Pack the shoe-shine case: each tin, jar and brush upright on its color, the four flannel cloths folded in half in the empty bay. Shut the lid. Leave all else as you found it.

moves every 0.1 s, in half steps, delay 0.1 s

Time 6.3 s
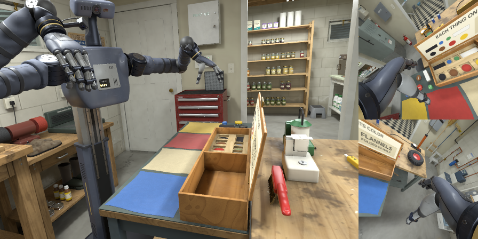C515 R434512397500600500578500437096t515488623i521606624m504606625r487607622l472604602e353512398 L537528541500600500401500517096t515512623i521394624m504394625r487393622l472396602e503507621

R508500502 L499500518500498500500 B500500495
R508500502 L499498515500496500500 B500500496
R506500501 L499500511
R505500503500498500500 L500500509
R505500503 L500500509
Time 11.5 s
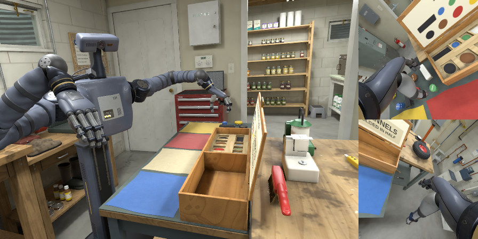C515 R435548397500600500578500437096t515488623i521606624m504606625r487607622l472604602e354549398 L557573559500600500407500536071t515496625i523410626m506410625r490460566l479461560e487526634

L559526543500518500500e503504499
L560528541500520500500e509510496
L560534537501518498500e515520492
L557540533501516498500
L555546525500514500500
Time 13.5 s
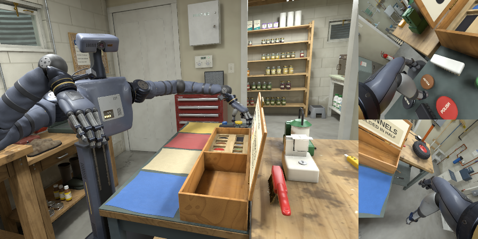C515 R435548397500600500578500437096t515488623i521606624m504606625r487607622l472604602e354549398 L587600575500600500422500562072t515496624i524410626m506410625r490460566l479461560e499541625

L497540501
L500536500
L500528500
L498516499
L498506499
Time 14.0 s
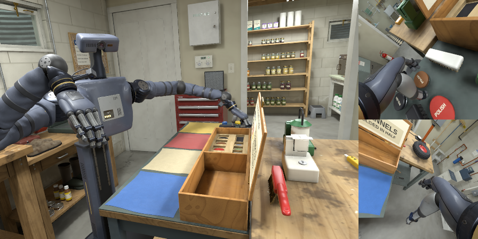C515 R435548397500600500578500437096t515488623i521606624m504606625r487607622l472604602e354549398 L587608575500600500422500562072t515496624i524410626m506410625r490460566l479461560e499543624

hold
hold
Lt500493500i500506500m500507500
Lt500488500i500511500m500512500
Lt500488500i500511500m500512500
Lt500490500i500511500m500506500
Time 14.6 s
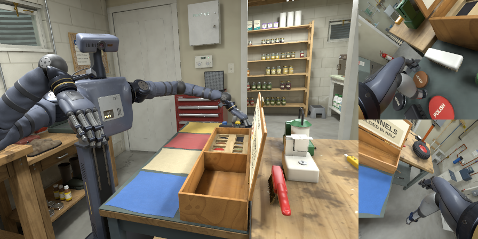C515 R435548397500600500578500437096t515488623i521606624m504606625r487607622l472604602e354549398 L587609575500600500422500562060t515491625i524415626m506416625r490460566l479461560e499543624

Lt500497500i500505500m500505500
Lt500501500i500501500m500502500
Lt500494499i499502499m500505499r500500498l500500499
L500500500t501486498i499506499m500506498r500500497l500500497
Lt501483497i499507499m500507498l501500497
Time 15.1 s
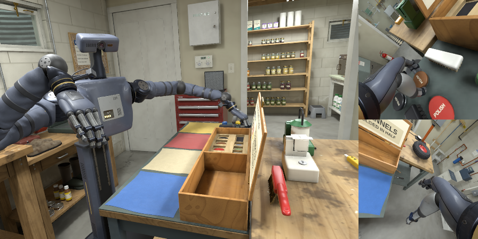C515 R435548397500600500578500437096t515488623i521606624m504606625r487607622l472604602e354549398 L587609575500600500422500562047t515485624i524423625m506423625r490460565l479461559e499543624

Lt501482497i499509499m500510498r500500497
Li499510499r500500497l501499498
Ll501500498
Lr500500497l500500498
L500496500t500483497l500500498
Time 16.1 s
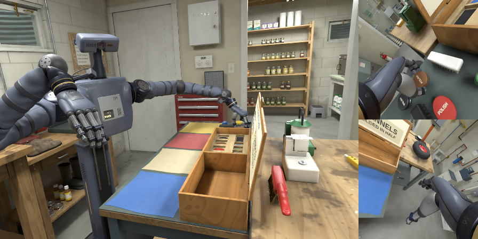C515 R435548397500600500578500437096t515488623i521606624m504606625r487607622l472604602e354549398 L587600575500600500423500564045t515484625i524425626m506424625r490459557l478459552e499541625

L497428496500506500500t501486498i499506499m500507498l500499499
L492428489502506501500r499499499
L487436482502508501500r499499499
L483454473499514502500t501487498r499498499
L479472466499520502500
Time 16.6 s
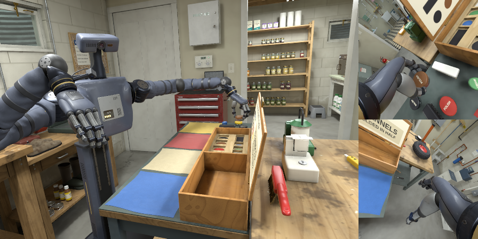C515 R435548397500600500578500437096t515488623i521606624m504606625r487607622l472604602e354549398 L585583571500600500429500570045t515484625i524424626m506424625r490458556l478458551e499539625

L475484462500526500500
L473490458500528500500t501485498
L467496451500530500500
L465498447500530500500
L464498444500528500500
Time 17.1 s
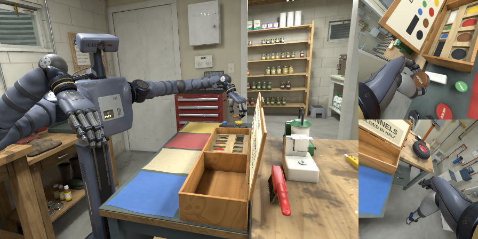C515 R435548397500600500578500437096t515488623i521606624m504606625r487607622l472604602e354549398 L577580559500600500450500587045t515485625i524425626m506424625r490457556l478458551e501542623

L464498444499528502500
L464498444499530502500
L464498444500530500500
L464498444500530500500e515510481
L462498443497530501500
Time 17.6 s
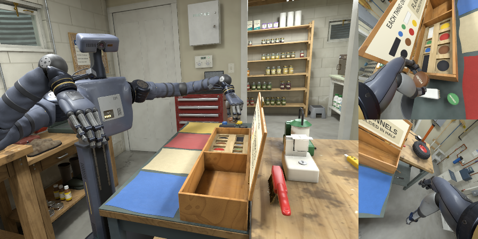C515 R435548397500600500578500437096t515488623i521606624m504606625r487607622l472604602e354549398 L568580545500600501473500596045t515485625i524425626m506424625r490457556l478458551e504545619

L462498443497528501500
L464498444500528500500
L464498444500530500500
L464498444500530500500
L464498444500528500500
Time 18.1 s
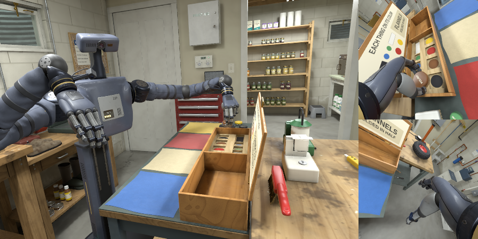C515 R435548397500600500578500437096t515488623i521606624m504606625r487607622l472604602e354549398 L557580529500600500501500600045t515485625i524425626m506424625r490457556l478458551e509549611

L467500448500528500500
L471500457500530500500
L475504462499528502500
L475512462499520502500
L478522465500512500500
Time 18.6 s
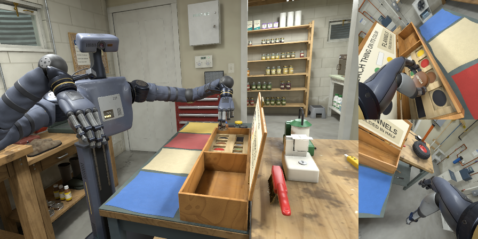C515 R435548397500600500578500437096t515488623i521606624m504606625r487607622l472604602e354549398 L548581515500600500529500596045t515485625i524425626m506424625r490457556l478458551e515555599

L485536478500506500500
L493542492
L498534499
L500520500
L500510500
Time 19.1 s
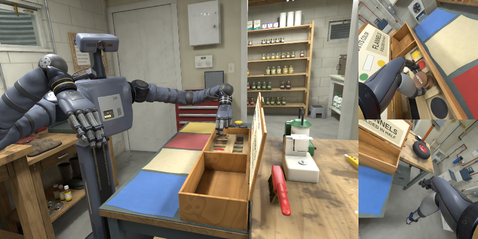C515 R435548397500600500578500437096t515488623i521606624m504606625r487607622l472604602e354549398 L546590512499600500531500595045t515485625i524425626m506424625r490457556l478458551e515558598

hold
hold
Lt502484497m500508498
hold
L500500500
L500504500
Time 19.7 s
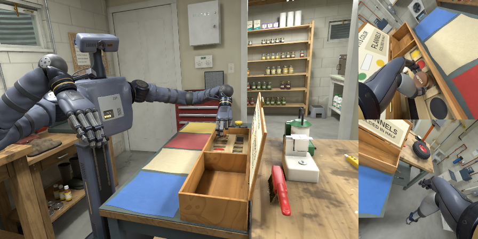C515 R435548397500600500578500437096t515488623i521606624m504606625r487607622l472604602e354549398 L546590512500600500531500595045t516484624i524424626m506424625r490457556l478458551e515559598

L498506499
L498508499
L500510500501500498500
L500512500
L498510499
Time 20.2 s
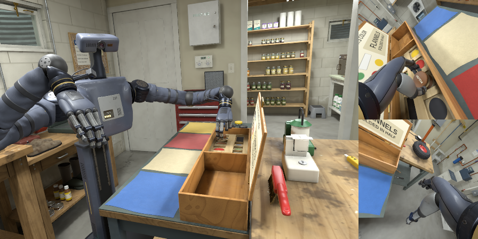C515 R435548397500600500578500437096t515488623i521606624m504606625r487607622l472604602e354549398 L547592512500600500531500595045t516484624i524424626m506424625r490457556l478458551e514559598

L498510499
L500510500
L500510500
L498510499
L498510499
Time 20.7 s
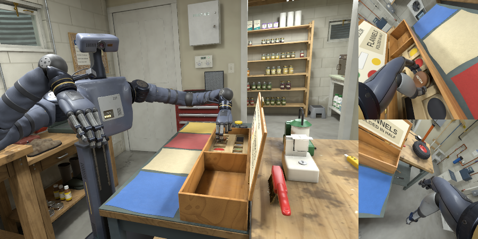C515 R435548397500600500578500437096t515488623i521606624m504606625r487607622l472604602e354549398 L546595512500600500531500595045t516484624i524424626m506424625r490457556l478458551e514560598

L499508502t500484498i499507499
L499506502
hold
L500500500
hold
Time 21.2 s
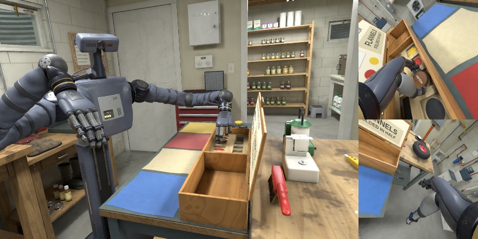C515 R435548397500600500578500437096t515488623i521606624m504606625r487607622l472604602e354549398 L546597512500600500531500595048t516486625i524424626m506423626r490457556l478458551e514561598

hold
Lt500492499i500504499m500504499
Lt500499500i500501500m500501500
Lt500501500i500499500m500499500
Lt500502500i500497500m500497500
Lt500503500i500496500m500496500
Lt500505500i500493500m500494500r500501502l500501501
Lt500503500i500495500r500502504l501502503
Lr501503505l501503504
Lt499500500r500501506l501501505
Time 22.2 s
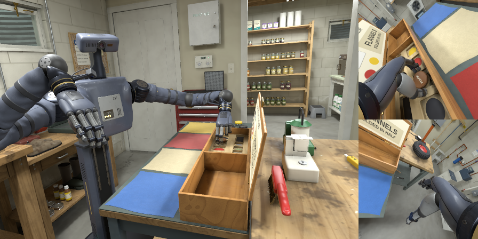C515 R435548397500600500578500437096t515488623i521606624m504606625r487607622l472604602e354549398 L546597512500600500531500595059t516490625i524417626m506417625r490459559l478460554e514561598

Lr500500504
Lr500500504l500501503
Ll500500502
Lr500500502l500500502
hold
Lr500500501
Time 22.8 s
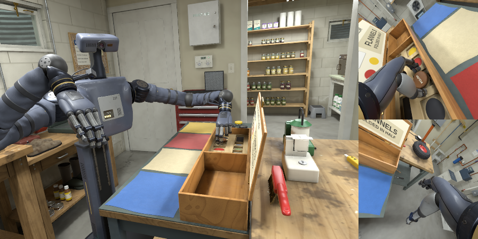C515 R435548397500600500578500437096t515488623i521606624m504606625r487607622l472604602e354549398 L546597512500600500531500595059t515490625i524416625m506416625r490459565l478461559e514561598

L500496500t500505500i500495500m500495500
L500488500
L500474500
L500460500e505484498
L501450507e505476503
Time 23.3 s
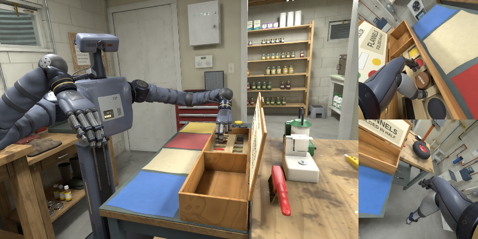C515 R435548397500600500578500437096t515488623i521606624m504606625r487607622l472604602e354549398 L546592512500600500531500595068t515495625i524412626m506412625r490460566l478461559e514559598

L506448523
L511456538500494500500
L513474543500482500500
L513492548500474500500
L516500559500472500500
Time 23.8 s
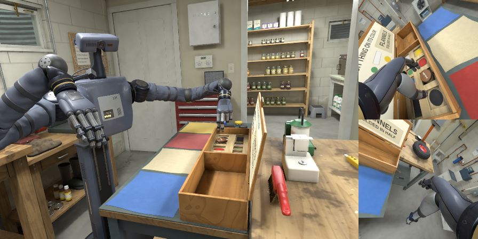C515 R435548397500600500578500437096t515488623i521606624m504606625r487607622l472604602e354549398 L549583522501600500520500598068t515495625i524412626m506412625r490460566l478461559e512553606

L519502567500472500500
L520504569500472500500
L520504569500474500500
L521502570500474500500
L521504570500474500500
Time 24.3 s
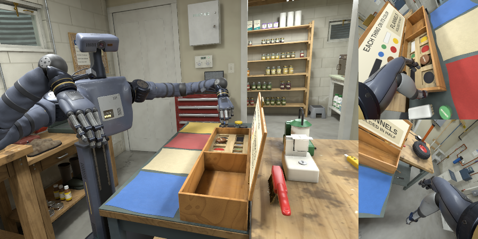C515 R435548397500600500578500437096t515488623i521606624m504606625r487607622l472604602e354549398 L555583541501600500494500600068t515495625i524412626m506412625r490460566l478461559e502544621

L520504569500474500500
L520504569500472500500
L520504569500472500500
L520504569502474501500
L521502570500474500500
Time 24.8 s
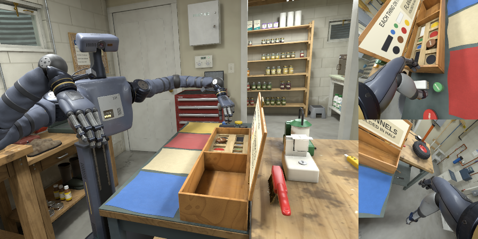C515 R435548397500600500578500437096t515488623i521606624m504606625r487607622l472604602e354549398 L560585560500600500468500595068t515495625i524412626m506412625r490460566l478461559e492530630

L521502570500474500500e470470518
L520504569500474500500
L519506562500472500500
L516508551500472500500
L511520542500478500500
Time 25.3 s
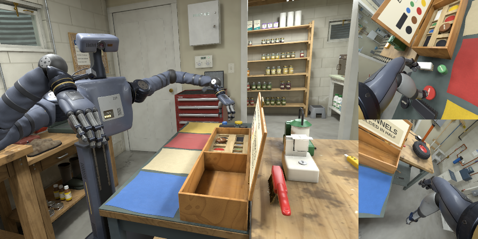C515 R435548397500600500578500437096t515488623i521606624m504606625r487607622l472604602e354549398 L565586576500600500447500585068t515495625i524412626m506412625r490460566l478461559e486524634

L511538540502488501500
L509552530
L504554514
L501546503
L500532500
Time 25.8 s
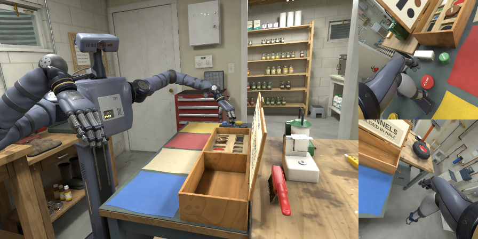C515 R435548397500600500578500437096t515488623i521606624m504606625r487607622l472604602e354549398 L567598584499600500441499580068t515495625i524412626m506412625r490460566l478461559e486525634

L498520499
hold
hold
hold
L500514500
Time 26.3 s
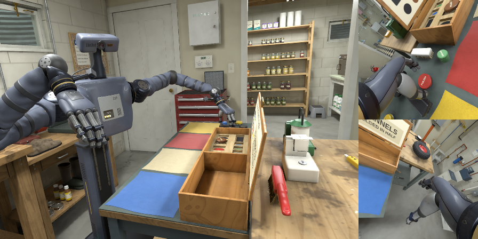C515 R435548397500600500578500437096t515488623i521606624m504606625r487607622l472604602e354549398 L567601584500600500441499580068t515495625i524412626m506412625r490460566l478461559e487526634

L499528502
L499534502498500499500
L500532500
L500520500
hold
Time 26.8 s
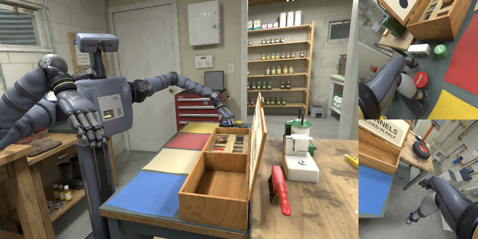C515 R435548397500600500578500437096t515488623i521606624m504606625r487607622l472604602e354549398 L567608584500600500441500581068t515495625i524412626m506412625r490460566l478461559e488528633

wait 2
Lt500492500i500508500m500508500
Lt500489500i500512500m500512500
Lt500489500i500511500m500512500
Lt500491500i500505500m500505500
Lt500502500i500505500m500500499
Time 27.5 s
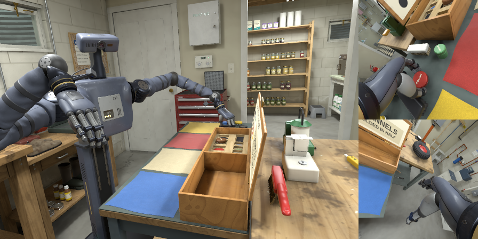C515 R435548397500600500578500437096t515488623i521606624m504606625r487607622l472604602e354549398 L567609584500600500441500581049t515486625i524422626m506422626r490460566l478461559e489528633

Lt501496499i499503499m500503499
Lt501489498i499506499m500507498r500500497l501500498
Lt501482497i499507499m500509498
Lr500500497l501499497
Lt501482497i499509499m500510498r500500497
Lr500500497l500500498
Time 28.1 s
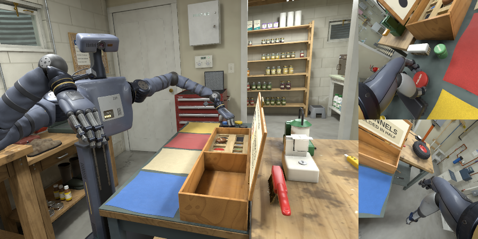C515 R435548397500600500578500437096t515488623i521606624m504606625r487607622l472604602e354549398 L567609584500600500441500580045t515484624i524424625m506423625r490460563l479460557e489528633

Lr500500497l500500498
Lr500500497l500500498
L500494500
L500484500501502498500r500499497l500499498
L499470502501504498500
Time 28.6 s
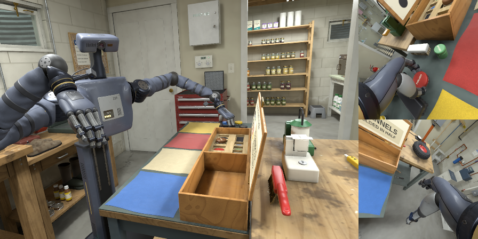C515 R435548397500600500578500437096t515488623i521606624m504606625r487607622l472604602e354549398 L567608584500600500441500581045t515484624i524425625m506424625r490460559l479460554e488528633

L498456499500504500500
L498440499500506500500r499499499l500499498
L500428500500508500500
L498424492499508502500
L494426481499506502500r500498499
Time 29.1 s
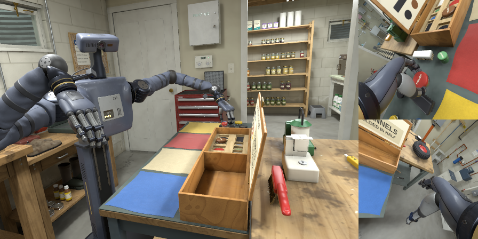C515 R435548397500600500578500437096t515488623i521606624m504606625r487607622l472604602e354549398 L567593584501600500446500584045t515484624i524425625m506424625r490458557l478458551e485524634

L489440465500512500500
L485460451500520500500
L483478439500522500500
L479490430500522500500
L476498426500522500500
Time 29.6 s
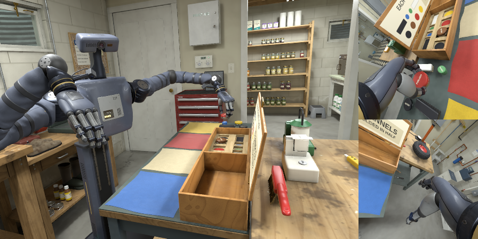C515 R435548397500600500578500437096t515488623i521606624m504606625r487607622l472604602e354549398 L564581573501600500457500590045t515484624i524425625m506424625r490457556l478458551e487525634

L477500424500520500500
L479498425500520500500
L479498425499520502500
L477498424499520502500
L477498424500520500500
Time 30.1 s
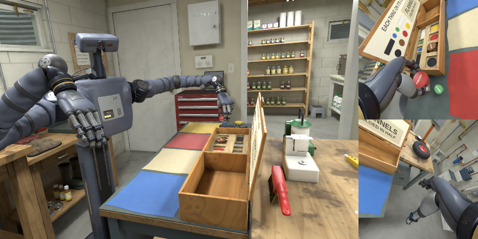C515 R435548397500600500578500437096t515488623i521606624m504606625r487607622l472604602e354549398 L557580550500600500478500598045t515484624i524425625m506424625r490457556l478458551e497537626

L477500424500520500500
L477500424500520500500
L476498426500520500500
L476498426498520499500
L478498427498522499500
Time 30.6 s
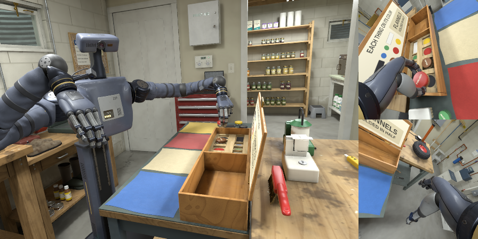C515 R435548397500600500578500437096t515488623i521606624m504606625r487607622l472604602e354549398 L551580529500600500497500600045t515484624i524425625m506424625r490457556l478458551e508550614

L479498425500522500500
L477498424500520500500
L477500424500520500500
L478500427500520500500
L477500429500522500500t500482497e523508435
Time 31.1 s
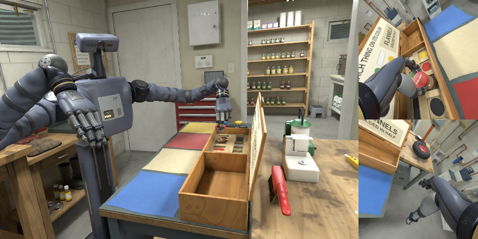C515 R435548397500600500578500437096t515488623i521606624m504606625r487607622l472604602e354549398 L544580509500600500517500598045t515484624i524425625m506424625r490457556l478458551e516557595

L479508434500522500500e520506438
L480520439498516499500e511518445
L486534454500510500500e504520463
L493546478
L498544495498500499500
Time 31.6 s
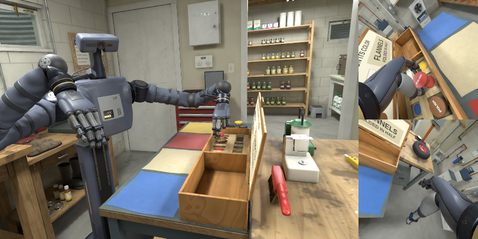C515 R435548397500600500578500437096t515488623i521606624m504606625r487607622l472604602e354549398 L540586493500600501532499595045t514484624i524425625m506424625r490457556l478458551e519561583

L499534502
L499518502
L500506500
hold
L500500500
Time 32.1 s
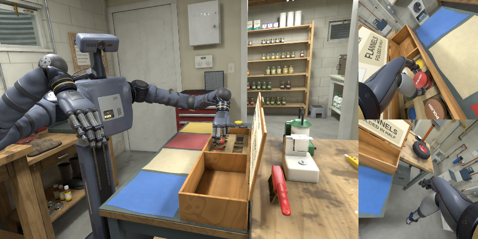C515 R435548397500600500578500437096t515488623i521606624m504606625r487607622l472604602e354549398 L540592493500600500532500595045t514484624i524425625m506424625r490457556l478458551e518563584

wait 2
L500502500
L500504500
L500506500
L500508500
L500510500502500501500
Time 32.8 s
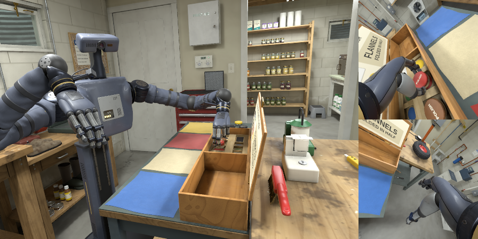C515 R435548397500600500578500437096t515488623i521606624m504606625r487607622l472604602e354549398 L540593493500600500532500595045t514484624i524425625m506424625r490457556l478458551e518564584

L500510500t502482497
L500510500
L500510500
L500508500
L500506500
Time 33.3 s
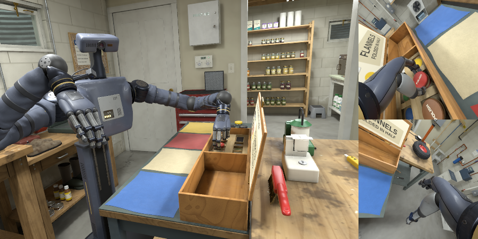C515 R435548397500600500578500437096t515488623i521606624m504606625r487607622l472604602e354549398 L540596493500600501532499595045t515484624i524425625m506424625r490457556l478458551e517565584

L500504500
hold
L500502500
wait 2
Lt501489499i500505499m500506499
Lt500498500i500501500m500501500
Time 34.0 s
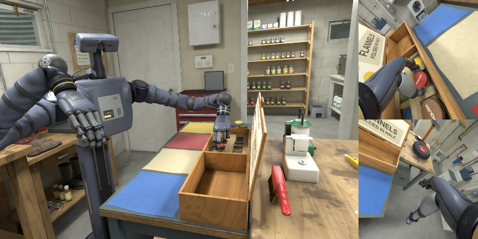C515 R435548397500600500578500437096t515488623i521606624m504606625r487607622l472604602e354549398 L540597493500600500532500595045t515484624i524425625m506424625r490457556l478458551e517565584

Lt500501500i500499500m500499500
Lt500502500i500497500m500497500
L499502502t500503500i500496500m500496500
Lt500503500
Lt500502500i500497500m500497500
Li500497500
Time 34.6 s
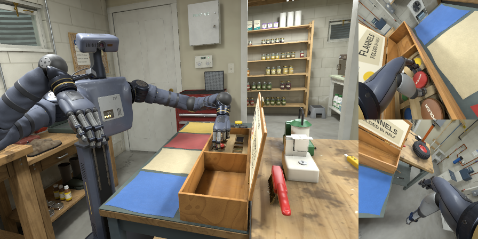C515 R435548397500600500578500437096t515488623i521606624m504606625r487607622l472604602e354549398 L540597493500600500532500595052t515488624i524422625m506421625r490457556l478458551e517565584

Lm500498500
Lm500498500
Li499498500
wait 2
L501492498t500506500i500490500m500492501r500502503l500501503
L501480498i500489500m500490501r500501503
L500462500i500494500m500494500r500502506l501502506
L500450504m500500499r500501504l500501503
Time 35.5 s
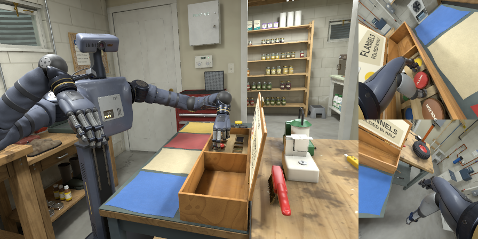C515 R435548397500600500578500437096t515488623i521606624m504606625r487607622l472604602e354549398 L540595493500600501531500595067t515493624i523411625m506412626r490458558l478459553e518565584

L508446518i500502500
L517450532500498500500m500501500r500500502l500500502
L522468539500486500500r500500502
L523486542500476500500r500500502
L527496551500474500500r500500502l501500502
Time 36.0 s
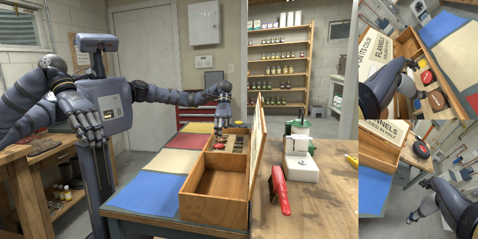C515 R435548397500600500578500437096t515488623i521606624m504606625r487607622l472604602e354549398 L544583500500600501525499597069t514495624i523411625m506411625r490459563l478460557e518559590

L533500561500474500500
L535502566500474500500
L535502566500474500500r500501501
L535502566500474500500
L537502567500476500500e477474551
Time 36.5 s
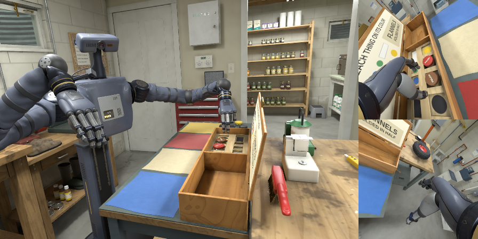C515 R435548397500600500578500437096t515488623i521606624m504606625r487607622l472604602e354549398 L553583517500600500500500600069t514495624i523411625m506411625r490459566l479460559e512555605

L537504567500476500500
L535504566500474500500
L535502566500474500500
L537502567500476500500
L536502565500476500500
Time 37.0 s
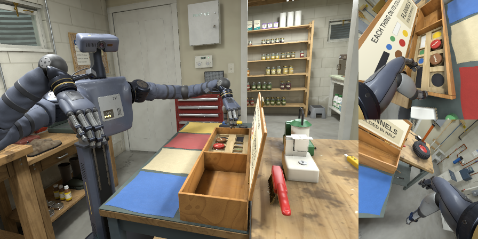C515 R435548397500600500578500437096t515488623i521606624m504606625r487607622l472604602e354549398 L563584535500600500476500597069t514495624i523411625m506411625r490460566l479460559e506548617

L536502565500474500500
L535502566501474498500
L535502566501476498500
L535502566500476500500
L537502567500474500500
